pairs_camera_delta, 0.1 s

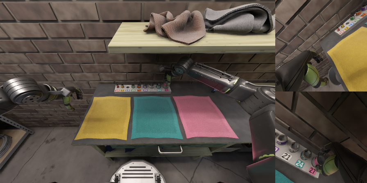R 205 -59 650, 0 72 70, 1 -70 72, 31, tips 15 23 124, 24 69 125, 5 69 126, -10 42 56, -22 42 51. L -329 61 492, -1 71 71, 0 71 -71, 60, tips 15 -9 124, 24 -84 125, 6 -84 125, -10 -40 66, -22 -39 60. Base. Head 0 45. Camera 1279, 0 -71 -71

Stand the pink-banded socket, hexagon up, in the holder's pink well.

R: position x=-1 y=+2 z=+2 grip=-15 thumb thumb_x=+2 thumb_y=+21 thumb_z=-6 index index_x=-1 index_y=-10 index_z=-2 middle middle_x=+0 middle_y=-11 middle_z=-4 ring ring_x=+0 ring_y=-1 ring_z=+1 little little_x=+0 little_y=+0 little_z=+0 | L: position x=+0 y=+0 z=+0 grip=+1 thumb thumb_x=+0 thumb_y=+0 thumb_z=+0 index index_x=+0 index_y=+0 index_z=+0 middle middle_x=+0 middle_y=+0 middle_z=+0 ring ring_x=+0 ring_y=+0 ring_z=+0 little little_x=+0 little_y=+0 little_z=+0 | base forward=+0 left=+0 turn_left=+0.0 | head pan=-0.1 tilt=+0.0
